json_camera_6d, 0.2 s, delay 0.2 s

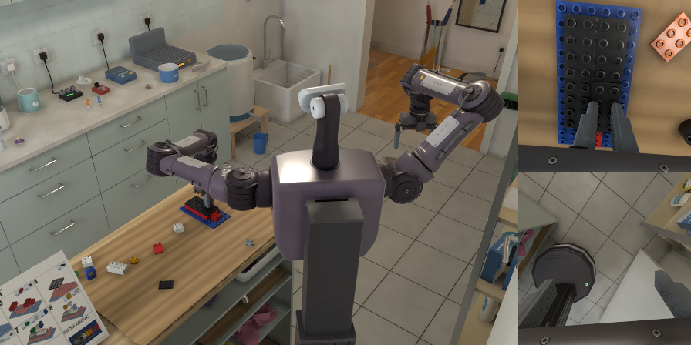R 543 -99 1783, 2 83 56, 100 -4 3, 110. L -193 118 1976, 2 83 56, 65 -44 62, 14. Base. Camera 1270, -2 -83 -56
{"right": {"position": [0.543, -0.099, 1.783], "rotation": [-0.051, -0.562, 0.826, 0.999, -0.043, 0.032], "gripper": 0.110}, "left": {"position": [-0.193, 0.118, 1.976], "rotation": [-0.761, -0.355, 0.543, 0.648, -0.436, 0.624], "gripper": 0.014}, "base": [0.000, 0.000, 0.000]}

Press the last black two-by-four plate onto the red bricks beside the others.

{"right": {"position": [0.544, -0.099, 1.782], "rotation": [-0.051, -0.562, 0.826, 0.999, -0.043, 0.032], "gripper": 0.110}, "left": {"position": [-0.193, 0.132, 1.985], "rotation": [-0.761, -0.354, 0.543, 0.648, -0.435, 0.625], "gripper": 0.014}, "base": [0.000, 0.000, 0.000]}
